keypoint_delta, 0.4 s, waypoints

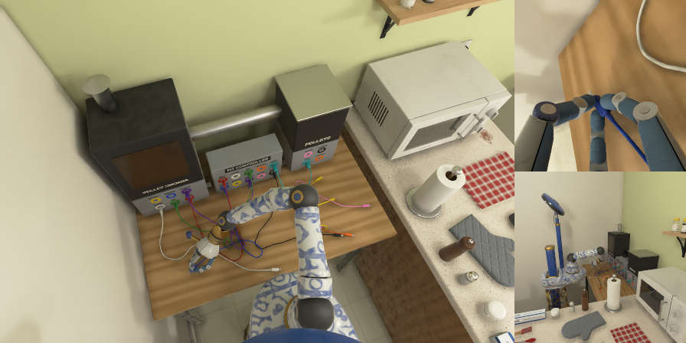R -267 1296 300, -55 64 -54, 45 77 45, 10, tips 0 -16 147, 11 2 146, -11 3 146. Base. Camera 1335, -1 87 49, 100 1 0

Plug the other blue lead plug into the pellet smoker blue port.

R480434500456507587454492567t500500500i484499493m516499493
